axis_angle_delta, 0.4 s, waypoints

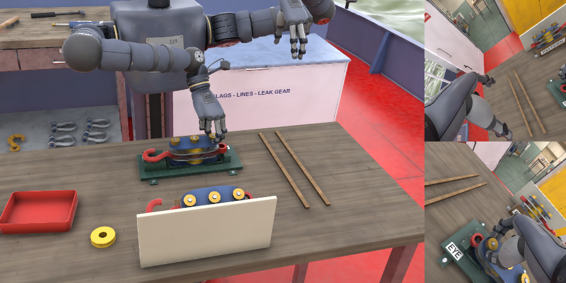R 425 54 93, -1 0 -100, 99 17 -1, 29, tips 14 25 124, 23 69 125, 6 69 125, -10 42 58, -22 41 53. L 405 273 331, 0 0 -100, -100 0 0, 96, tips 15 12 123, 23 -106 124, 6 -106 125, -10 -40 66, -21 -39 60. Base. Camera 1387 -341 734, -78 32 -54, 35 93 4

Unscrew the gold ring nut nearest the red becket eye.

right position: 0.0 0.1 0.1; rotation: -0.01 0.00 -1.00 51.7; gripper: 3.1; thumb: 0.0 -0.1 0.0; index: 0.0 0.0 0.0; middle: 0.0 -0.1 0.0; ring: 0.0 -0.1 0.5; little: 0.0 -0.1 0.5
left position: 0.0 0.1 0.0; rotation: -0.98 0.18 0.07 0.1; thumb: 0.0 0.0 0.0; index: 0.0 0.0 0.0; middle: 0.0 0.0 0.0; ring: 0.0 0.0 0.0; little: 0.0 0.0 0.0
base: 0.0 0.0 0.0
